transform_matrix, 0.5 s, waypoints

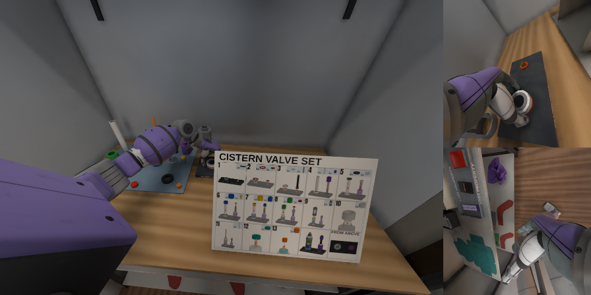R 140 -107 677, 11 99 -12, 17 -14 -97, 96, tips 15 -12 123, 21 106 124, 4 106 125, -13 107 122. L 548 378 860, 1 1 -100, -83 56 0, 65, tips 16 -7 125, 24 -87 126, 6 -87 126, -10 -40 66. Base. Head 35 37. Camera 154 50 1337, 65 45 -61, 57 -82 0
right matrix: 0.979 0.172 0.108 0.140 -0.084 -0.142 0.986 -0.107 0.185 -0.975 -0.125 0.677; gripper: 0.096; thumb: 0.015 -0.012 0.123; index: 0.021 0.106 0.124; middle: 0.004 0.106 0.125; ring: -0.013 0.107 0.122
left matrix: -0.564 -0.826 0.010 0.548 -0.826 0.564 0.007 0.378 -0.011 -0.004 -1.000 0.860; gripper: 0.065; thumb: 0.016 -0.007 0.125; index: 0.024 -0.087 0.126; middle: 0.006 -0.087 0.126; ring: -0.010 -0.040 0.066
base: 0.000 0.000 0.000
head: 0.610 0.653

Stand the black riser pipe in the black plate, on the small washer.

left matrix: -0.450 -0.893 0.010 0.546 -0.893 0.450 0.009 0.402 -0.012 -0.005 -1.000 0.962; gripper: 0.067; thumb: 0.015 -0.006 0.125; index: 0.024 -0.088 0.126; middle: 0.006 -0.087 0.125; ring: -0.010 -0.040 0.065
